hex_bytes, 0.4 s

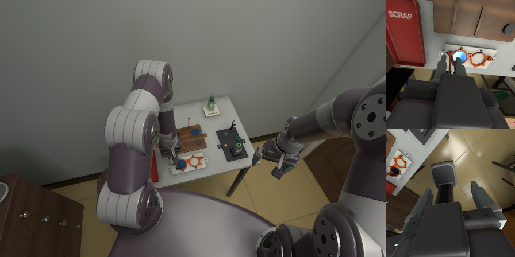R 267 621 254, 0 100 0, 96 0 -29, 94. L -100 836 393, 0 100 1, 98 -1 18, 22. Base. Camera 933, 0 84 55, 100 0 0

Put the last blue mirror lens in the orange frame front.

8007FC7FF800800800000A829A37C87FA7F7DF2639800800800
